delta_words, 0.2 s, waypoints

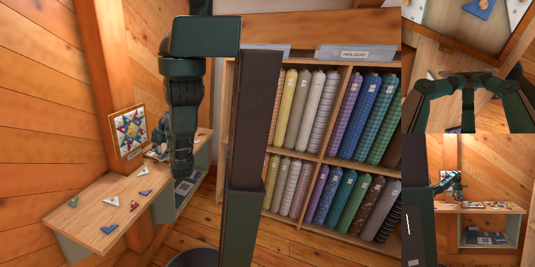R -211 558 910, -2 100 1, 87 3 -49, 8, tips 0 -12 151, 11 6 151, -10 6 151. Base. Camera 635, 0 42 91, 100 -1 0

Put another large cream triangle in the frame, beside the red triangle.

R right 10 up 2 away 56 cw 7 close 8t500512494i483491490m517491490 B500500500
